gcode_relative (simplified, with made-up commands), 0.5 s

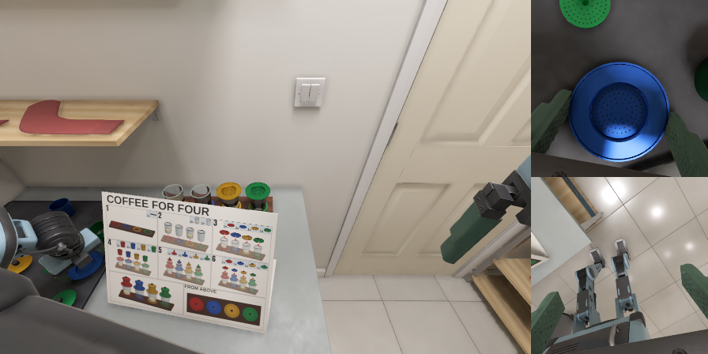R 300 -198 414, 0 0 -100, -14 -99 0, 110. L 307 612 20, 7 29 -95, 97 -25 0, 86. Base. Head 15 40. Camera 134 22 621, 74 20 -64, 26 -97 0

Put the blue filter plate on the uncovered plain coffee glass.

T2 G91 G1 X-0.5 Y-1.2 Z40.7 A0.0 B0.0 C0.0 S76.3
